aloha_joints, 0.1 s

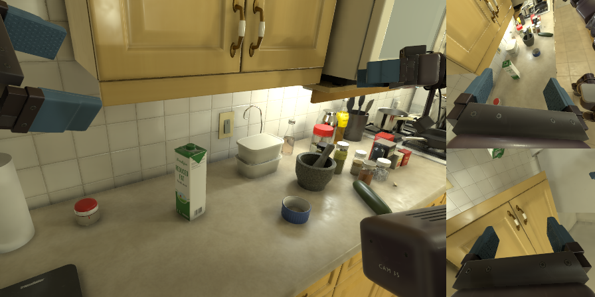R joints 51 97 38 125 -76 56 42, 512 -261 472, 75 64 -16, -60 76 26, 89. L joints 115 108 -39 107 -25 62 -59, 527 272 500, 31 -89 -33, -84 -10 -54, 94. Torso joints 125. Camera 214 293 553, 74 -52 -42, -55 -83 5
[2.004, 1.892, -0.678, 1.865, -0.434, 1.087, -1.033, 1.00, 0.892, 1.701, 0.664, 2.187, -1.319, 0.976, 0.736, 0.95, 0.125]

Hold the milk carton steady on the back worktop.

[2.162, 1.697, -0.640, 1.842, -0.656, 1.200, -1.042, 1.00, 0.868, 1.621, 0.639, 2.186, -1.263, 0.946, 0.782, 0.95, 0.125]
